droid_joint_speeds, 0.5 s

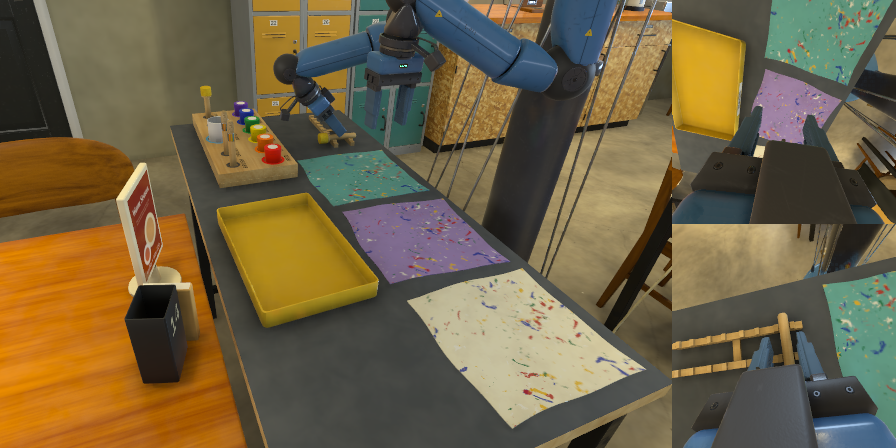R joints 4 11 63 -8 -114 169, 341 -259 46, -64 -8 -76, -12 99 0, 36. L joints -16 -10 128 1 -115 -58, 351 132 214, 4 -3 -100, -96 -26 -3, 60. Torso joints 802. Base. Camera 663 914 509, -23 -81 -54, -97 24 5

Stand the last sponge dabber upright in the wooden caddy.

[0.00, 0.02, -0.17, 0.01, 0.13, 0.02, 0.62, 0.00, 0.00, 0.00, 0.00, 0.00, 0.00, 0.36, 0.000, 0.000, 0.000, 0.000]
